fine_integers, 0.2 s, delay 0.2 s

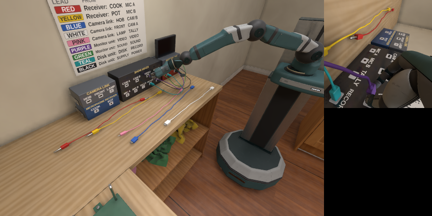R 591 -664 109, -3 -84 -55, 100 -2 -1, 7, tips 15 32 124, 16 63 125, 6 45 63. Base. Camera 1198 -30 540, -58 -53 -62, -67 74 0
59127,-66403,10881,16427,16110,-8980,699,1505,3164,12371,1572,6251,12522,643,4475,6290,0,0,0

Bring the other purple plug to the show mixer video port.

59076,-66816,10948,17114,16330,-8647,0,1550,4136,12086,1690,5192,12201,641,4486,6297,-5,0,-1
